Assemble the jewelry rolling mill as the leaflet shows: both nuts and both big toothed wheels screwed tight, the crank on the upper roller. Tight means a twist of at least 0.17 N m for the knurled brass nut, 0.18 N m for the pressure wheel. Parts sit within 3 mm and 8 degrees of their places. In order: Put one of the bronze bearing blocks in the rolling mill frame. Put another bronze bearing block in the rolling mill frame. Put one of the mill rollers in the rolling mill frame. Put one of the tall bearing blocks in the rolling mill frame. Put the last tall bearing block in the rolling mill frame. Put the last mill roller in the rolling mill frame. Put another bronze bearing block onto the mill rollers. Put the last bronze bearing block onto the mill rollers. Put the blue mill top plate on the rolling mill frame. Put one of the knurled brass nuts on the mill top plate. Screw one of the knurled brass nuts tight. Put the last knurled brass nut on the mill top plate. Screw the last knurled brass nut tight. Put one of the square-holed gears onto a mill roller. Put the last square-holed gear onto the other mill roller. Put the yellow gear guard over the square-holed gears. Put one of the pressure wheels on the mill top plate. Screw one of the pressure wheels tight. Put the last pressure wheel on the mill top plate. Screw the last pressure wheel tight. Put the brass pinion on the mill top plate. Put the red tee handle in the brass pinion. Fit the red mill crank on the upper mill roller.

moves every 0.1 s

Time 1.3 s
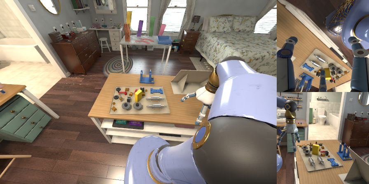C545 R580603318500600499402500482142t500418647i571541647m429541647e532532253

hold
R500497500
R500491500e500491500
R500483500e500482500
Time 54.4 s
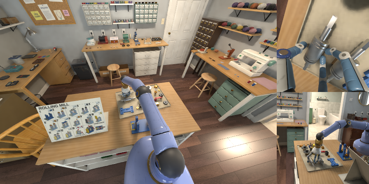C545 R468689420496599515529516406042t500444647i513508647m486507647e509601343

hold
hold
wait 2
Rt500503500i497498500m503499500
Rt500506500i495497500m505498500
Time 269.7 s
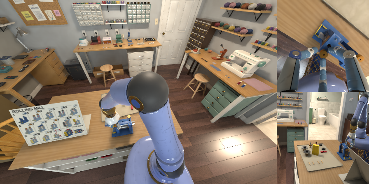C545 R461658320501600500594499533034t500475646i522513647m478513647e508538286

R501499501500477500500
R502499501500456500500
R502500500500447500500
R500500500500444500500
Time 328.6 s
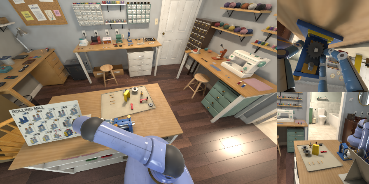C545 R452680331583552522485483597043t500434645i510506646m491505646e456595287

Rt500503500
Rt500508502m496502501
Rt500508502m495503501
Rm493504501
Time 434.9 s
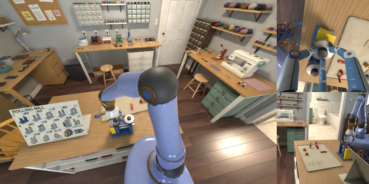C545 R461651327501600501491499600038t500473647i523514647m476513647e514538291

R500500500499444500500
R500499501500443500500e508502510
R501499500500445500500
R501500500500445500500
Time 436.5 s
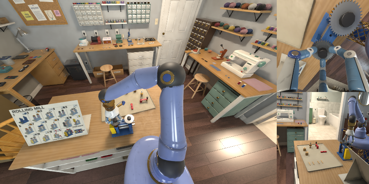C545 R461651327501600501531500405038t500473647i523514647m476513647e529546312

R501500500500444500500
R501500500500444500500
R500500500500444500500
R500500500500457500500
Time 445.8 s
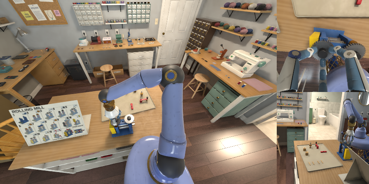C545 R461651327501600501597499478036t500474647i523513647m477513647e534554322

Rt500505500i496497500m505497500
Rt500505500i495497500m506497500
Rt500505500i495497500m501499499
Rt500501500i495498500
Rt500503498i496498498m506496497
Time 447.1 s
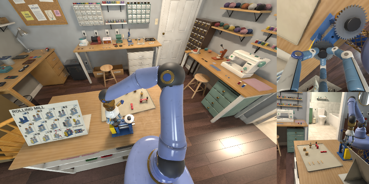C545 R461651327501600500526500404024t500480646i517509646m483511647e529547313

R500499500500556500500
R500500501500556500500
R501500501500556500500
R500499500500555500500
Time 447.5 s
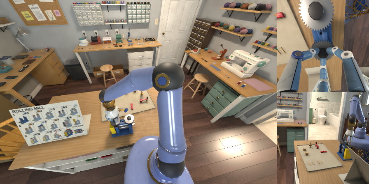C545 R461651327500600500455500411024t500480646i517510646m483511647e524542305

R500499500500556499500
R501499501500556499500
R501500501500557500500
R501500500501556500500
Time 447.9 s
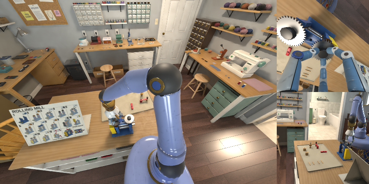C545 R461651327501600500401501485024t500480646i518509647m483511647e520540299

R500499500500556500500i486494494m512489494
R500499500500556500500
R501500501500555500500
R501500501500556500500
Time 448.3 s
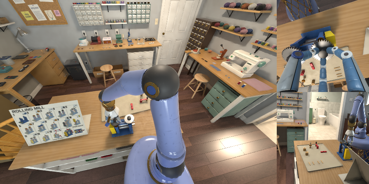C545 R461651327501600500423501564024t500480647i518509647m483511647e516539295

R501500501500557500500
R500500500500556500500i485495493m511489493
R500500500500555500500
R501500500500556500500e497499496
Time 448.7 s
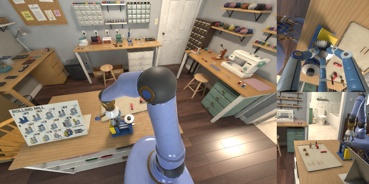C545 R461651327501600500496500600024t500480647i517509646m483510647e514538292

R501500500500556500500
R501500500500556500500
R501499500500556500500
R500499500500556500500
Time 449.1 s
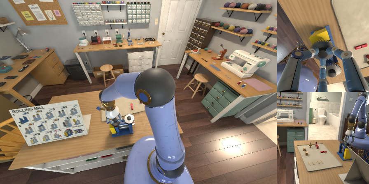C545 R461651327501600500572500569024t500479647i517509646m483510647e512538289

R500500500500556500500
R500500500501552500500
R500499500500533500500
R500499500500512500500
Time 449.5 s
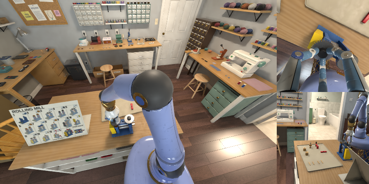C545 R461651327500600500599500516024t500480647i516510646m482509647e510538287

Rt500511495i488494494
hold
Rt500508497i491495496m510493496
Rt500503499i497498499m503498499
Rt500499500i501500500m499500500
Rt500499500i501501500m499500500
Rt500498500i501501500m499501500
Rt500498500i502501500m498501500
Rt500494499i505503499m495503499
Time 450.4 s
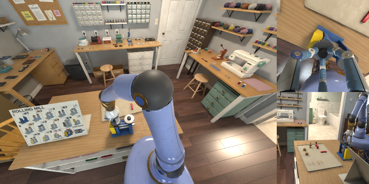C545 R461651327500600500599499516029t500477647i518511647m480511648e510538287

Rt500490500i510505500m491505499
Rt500486500i514507500m488508499
Rt500483500i516509500m485509500
Rt500482500i516509500m484510500
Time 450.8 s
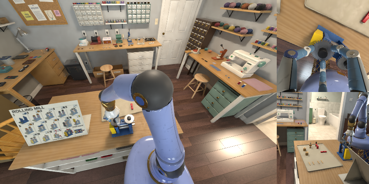C545 R461651327500600500599500516057t500463647i531518647m468518647e510538287

Rt500485500i514508500m486508500
hold
hold
hold
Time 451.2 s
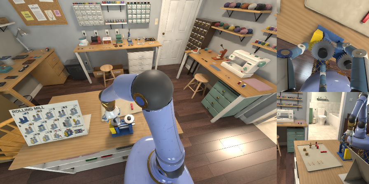C545 R461651327500600500599500516087t500448647i544526647m455526647e510538287

hold
R501500500500496500500
R501500500500478500500
R500500500500458500500
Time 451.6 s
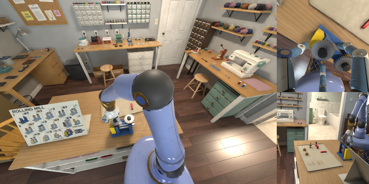C545 R461651327500600500596500529088t500448647i545526647m455526647e511538287

R500500500500448499500
R500500500500447500500
R500499500500447500500
R500499500500447500500
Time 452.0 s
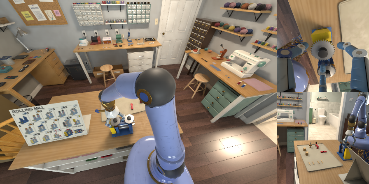C545 R461651327501600500537499593088t500448647i545526647m455526647e512538290

R500500500500447500500
R500500500500447500500
R500500500500446500500
R500500500500446500500e507502510
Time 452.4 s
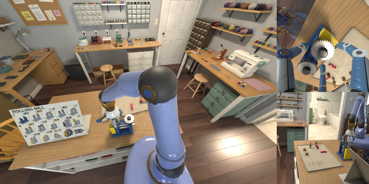C545 R461651327501600501459500591088t500448647i545526647m455526647e514538292

R500500501500447500500
R501500501499451500500
R500500500500469499500
hold
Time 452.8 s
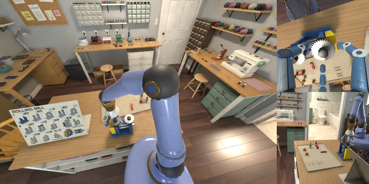C545 R461652327501600501416501554088t500448647i545526647m455526647e517539295

R500499499500499500500
hold
R500500500
R500502500
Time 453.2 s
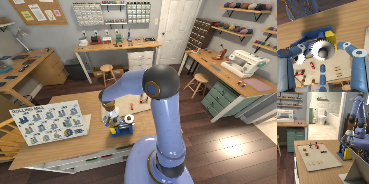C545 R461652327501600500416501554088t500448647i545526647m455526647e517539295

R500508500
R500513500
R500510500
hold
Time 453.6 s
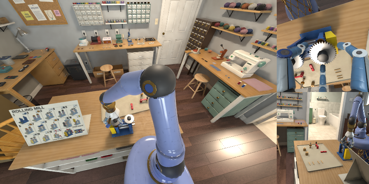C545 R461656327501600500416501554088t500448647i545526647m455526647e515540297

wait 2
Rt500502500i498499500m502499500
Rt500508500i493496500m507496500
Rt500512500i490494500m510494500
Rt500512500i490494500m510494500
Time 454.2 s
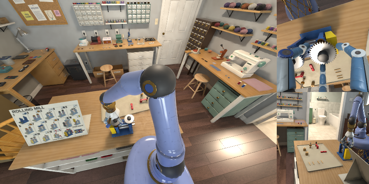C545 R461655327501600500416501555076t500454647i540523647m460523647e515540298

Rt500512500i489494500m511494500
Ri496498500m511494500
Rt500503499i496498499m504498499
Rt500507497i491494497m508495497
Rt500511496i485491495m513493495
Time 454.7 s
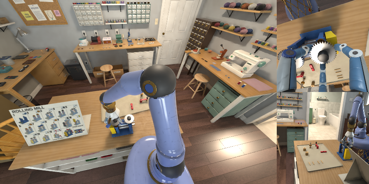C545 R461655327501600500416501555065t500460647i536521647m465520647e515540297

Ri486492496m513493496
hold
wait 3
R500499500500504500500
R500499500500523500500
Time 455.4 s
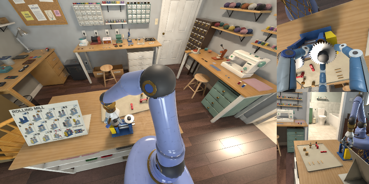C545 R461656327501600500418501557064t500461646i535520647m465520646e515540297

R500499500500545500500
R500499500500555500500
R500499500500557500500
R500499500500557500500
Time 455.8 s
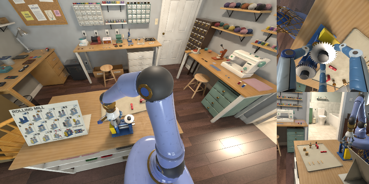C545 R461656327501600500478500597064t500460646i536520647m466520646e512540294

R500499501500558500500
R500499501500557500500
R500499501501557500500
R500499501501557500500i485496497m511492497
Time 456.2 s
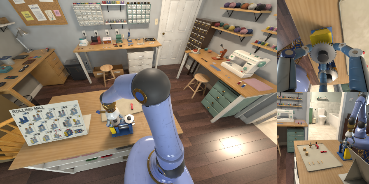C545 R461656327501600500550500587064t500460646i537517646m467522646e510539291

R500499501500554500500i484498497m510489497
R501499501500534500500i482501497m509487497
R501500500500513500500t500511498i485500497m507483497
Ri485501497m505480497
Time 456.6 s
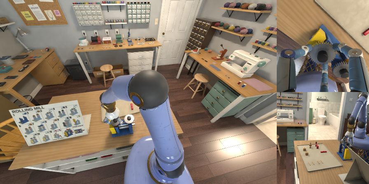C545 R461655327501600500591499542064t500460646i536516646m469526646e508539289

hold
Rt500508498i490498498m508492498
Rt500502500i496500500m505500500
Rt500499500i500500501m501503500
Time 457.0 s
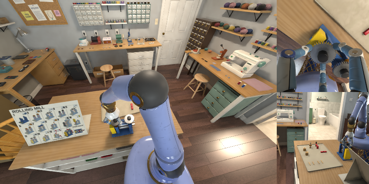C545 R461655327501600500591499542065t500460646i537516646m465520647e508539289

Rt500498500i500501500m500504500
Rt500498500i501501500m500504500
R500500500t500498500i501502500m500504500
Rt500495500i505504500m496504500
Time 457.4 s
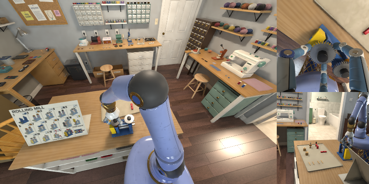C545 R461655327501600500591499541070t500456647i539517647m465525647e508539289

Rt500492500i506506500m493502500
Rt500494500i505506500m493500500
Rt500497500i502505500m495499500
Rm497499500
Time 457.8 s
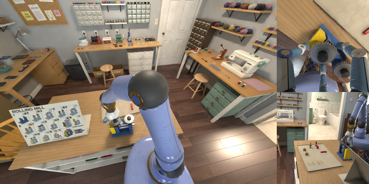C545 R461655327501600500591499541083t500450647i543524647m458525647e508539289

hold
R500499500
R500493500
R500486500
R501482500500499500500
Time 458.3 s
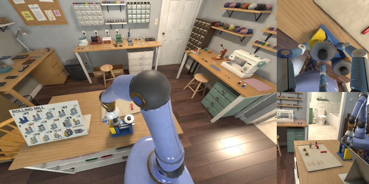C545 R461653327501600500591499541083t500450647i543525647m457525647e510538287

R501483501
R500490501
hold
hold
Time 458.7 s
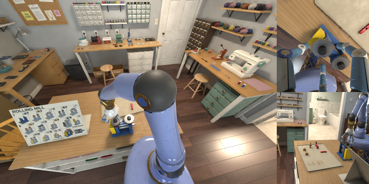C545 R461648327501600500591499542083t500450647i543525647m457525647e512537286

hold
hold
R506495510t500506500i495497500m505497500
R513491523t500511500i490495500m510494500
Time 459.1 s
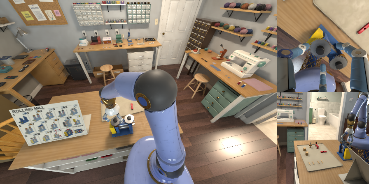C545 R463647330501600500591499542079t500453647i541524647m459524647e512537286

R521493539500499500500t500512500i490494500m510494500
R526499551500498500500t500512500i489494500m510494500
R529504557500498500500t500512500i489494500m511494500
R531506558501498500500t500513500i489494500m511494500
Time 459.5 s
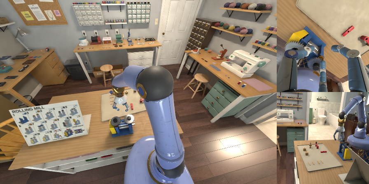C545 R474647352501600499590500544049t500468647i528516647m472517647e513540294

R531508557501497500500t500503499i498499499m502499499e505515533
R531509557501497500500t500507498i491495497m508495497e506518536
R531511558501497500500t500503500i497499500m502498500
R530512557501497500500i497498501m503498501
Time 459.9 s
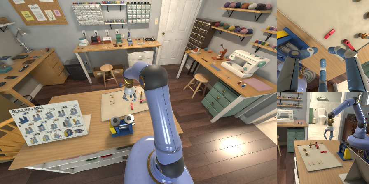C545 R487651377501600499588500548034t500475646i522513646m478513646e515547310

R530513556501497500500t500499501i501500501m500500501
R530513556501497500500t500507497i490494496m510494496
R530515557501497500500t500501500i499499500m502499500
R529517556t500505499i494496498m506496498
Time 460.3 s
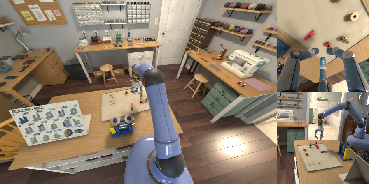C545 R500657401501600498586500552026t500478645i518510645m482510645e518562327

R528519555502498500500t500497502i504502502m497502502
R526521552502498500500t500498501m497502501
R520522539
R513520526
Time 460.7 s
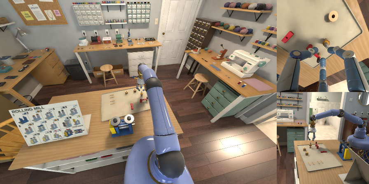C546 R510666420501600499585500553031t500476647i521512646m480512646e522584341

R506511513
R501504505
R499500501
hold
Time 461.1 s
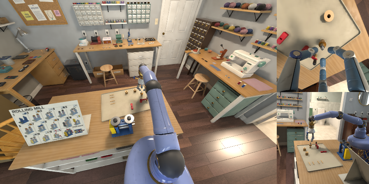C545 R511668423501600500585500553032t500476647i521512647m479512646e523591344

hold
hold
hold
R499507499
R499514499500499499500
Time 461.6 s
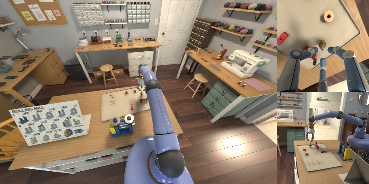C545 R511668423501600500585499553032t500476647i521512647m479512646e522590344

R499518500
R499519500
R500519499
R501516500
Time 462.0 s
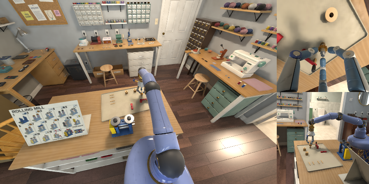C545 R510677423502600500584499554032t500476647i521512647m479512646e522594345

R501509500
R500503500
hold
hold
Rt500503500i498499500m502499500
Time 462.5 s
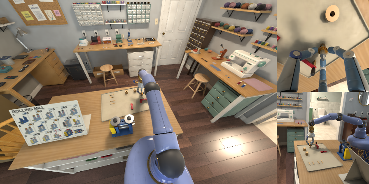C545 R510679423502600500584499554032t500476647i521512647m479512646e522595345

Rt500505500i496498500m504498500
Rt500505500
Rt500505500i496498500m504498500
Rt500505500i496498500m504498500
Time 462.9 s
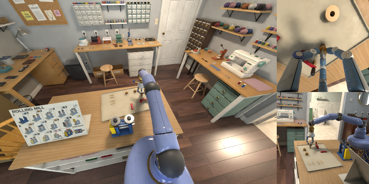C545 R511679423502600500584499554022t500482647i517510647m483510646e522595345

Rt500505500i496498500m504498500
Rt500505500i496498500m504497500
Rt500505500i495497500m504497500
Rt500501500m504497500
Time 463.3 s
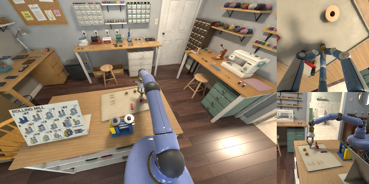C545 R510679423502600500584499554013t500487647i513507647m486508647e522595345

Rt500502499i499499499m501499499
Rt500509495i490495494m510494494
Rt500516491i482490488m518490488
Rt500520488i476487483m524486483
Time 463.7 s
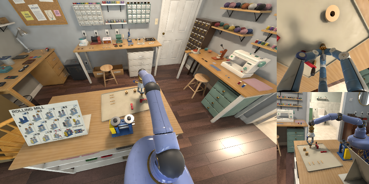C545 R511679422502600500584499554010t500488646i512507646m488507646e522595345

Rt500519489i477487484
hold
Rt500518490i478487485
hold
R500497500
R500487500
R500477500
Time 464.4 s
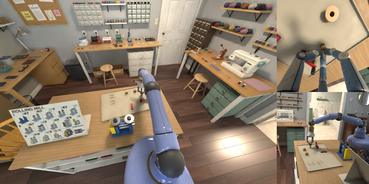C545 R511678422502600500584499554010t500489646i511506646m488507646e522594345

R500472499
R499472499
R499483500
R500494500
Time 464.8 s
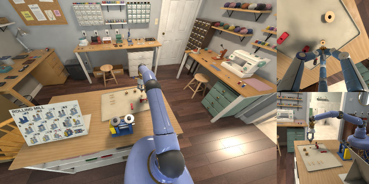C545 R510667423502600500584499554009t500489646i511506646m488507646e522590343

hold
hold
R496489491
R491479481
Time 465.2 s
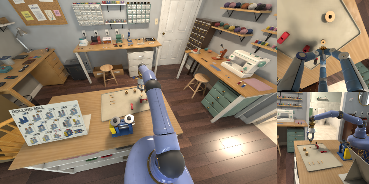C546 R510666421502600500584499554009t500489646i511506646m488507646e521587342

R485472466
R481471454500501499500
R478470446500502499500
R477472443499502500500e496451459
